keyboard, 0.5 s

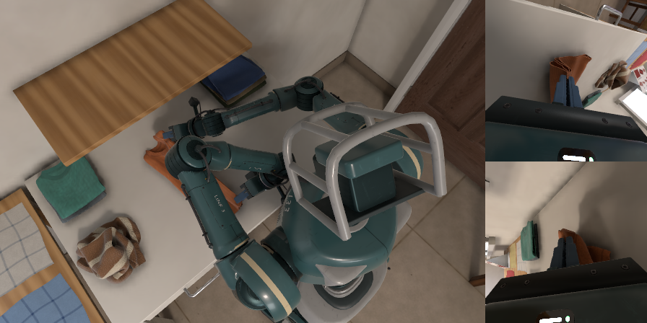R -242 1026 590, -78 61 17, 59 61 53, 3. L -3 1046 375, -61 77 -19, -59 -60 -54, 3. Base. Camera 1891, 1 90 43, 100 -1 0

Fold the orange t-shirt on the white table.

R> d21 f26 w19 k1 x3 L> d16 f17 w15 x3
